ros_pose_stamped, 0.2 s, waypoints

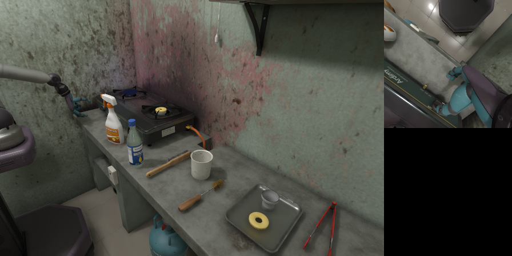R 453 301 105, 89 -1 -46, -45 -16 -88, 78, tips 15 0 124, 23 93 125, 6 93 125, -10 40 66, -22 39 59. Base. Camera 220 -1069 636, 55 69 -47, 79 -61 3
pose: {position: {x: 0.4534, y: 0.3008, z: 0.1054}, orientation: {x: -0.649, y: 0.554, z: -0.400, w: 0.334}}
gripper: {position: 0.0780}
thumb: {thumb_x: 0.0154, thumb_y: 0.0004, thumb_z: 0.1241}
index: {index_x: 0.0233, index_y: 0.0933, index_z: 0.1253}
middle: {middle_x: 0.0063, middle_y: 0.0934, middle_z: 0.1251}
ring: {ring_x: -0.0097, ring_y: 0.0403, ring_z: 0.0661}
little: {little_x: -0.0216, little_y: 0.0387, little_z: 0.0593}
base: {forward: 0.0000, left: 0.0000, turn_left: 0.000}

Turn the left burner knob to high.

finished: true
